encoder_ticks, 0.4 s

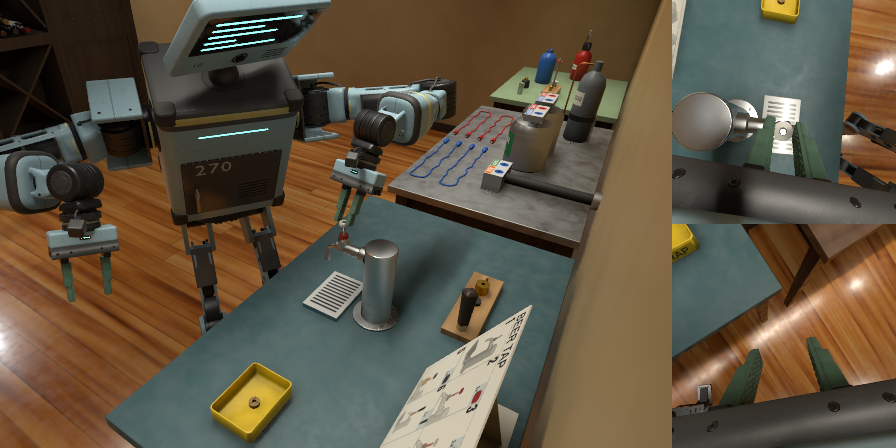R joints 92 79 -61 138 -113 89 42, 422 -357 953, 40 -11 -91, 20 -96 21, 50. L joints 133 60 -97 127 -81 64 5, 440 171 1003, 20 -40 -89, -88 -47 2, 21. Torso joints 401. Base. Camera 1204 -208 1533, -76 36 -54, 41 91 2
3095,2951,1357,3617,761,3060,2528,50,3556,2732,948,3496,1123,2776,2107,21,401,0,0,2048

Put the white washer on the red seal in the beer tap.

3095,2951,1357,3618,761,3060,2528,50,3524,2734,933,3502,1083,2752,2111,11,401,0,0,2048
